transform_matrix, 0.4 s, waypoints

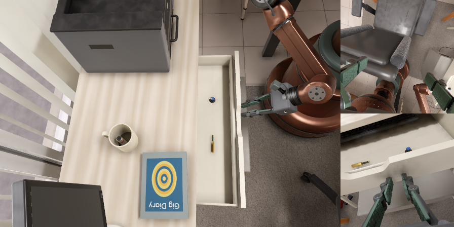R 318 -495 48, -1 -71 -70, -100 0 1, 26. L 559 -80 554, -6 17 -98, 1 -98 -17, 138. Camera 672 -678 983, -33 -11 -94, -5 99 -10
right matrix: 0.002 -1.000 -0.006 0.318 -0.704 0.002 -0.710 -0.495 0.710 0.006 -0.704 0.048; gripper: 0.026
left matrix: 0.998 0.014 -0.058 0.559 0.024 -0.984 0.174 -0.080 -0.055 -0.175 -0.983 0.554; gripper: 0.138

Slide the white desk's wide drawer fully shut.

right matrix: 0.003 -1.000 -0.005 0.320 -0.704 0.001 -0.710 -0.586 0.710 0.006 -0.704 0.049
left matrix: 0.998 0.013 -0.059 0.559 0.023 -0.985 0.172 -0.080 -0.056 -0.173 -0.983 0.554
